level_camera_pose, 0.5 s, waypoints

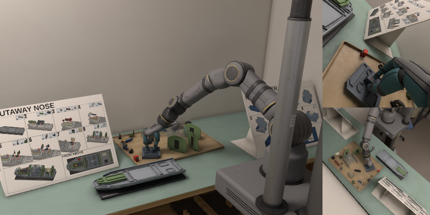R -29 677 1350, -1 100 0, -100 -1 -4, 2, tips 13 28 105, 13 50 106, 5 37 63. Base. Camera 710, 1 34 94, 100 -2 0
R493669587499600500400499496002t500500500i500500500m500500500 B500500500

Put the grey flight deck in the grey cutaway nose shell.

R493663586498600501400498499000t501511496i502489496m500500495
